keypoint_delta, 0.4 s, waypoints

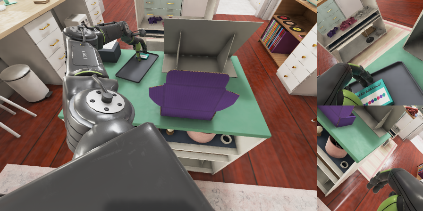R 520 319 -6, 0 100 -1, -14 1 99, 66, tips 15 6 124, 24 88 126, 6 87 125, -10 40 66, -22 39 60. L -102 481 771, 16 98 -5, -29 0 -96, 70, tips 15 -4 125, 24 -89 125, 6 -89 125, -10 -41 66, -22 -39 59. Base. Head 58 52. Camera 1231, 0 79 61, 100 0 0

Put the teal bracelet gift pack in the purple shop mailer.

R500500500499500505501500496t500499500i500500500m500500500r500500500l500500500 L500502500504499510497500488t500494500i500508501m500506500l500500500
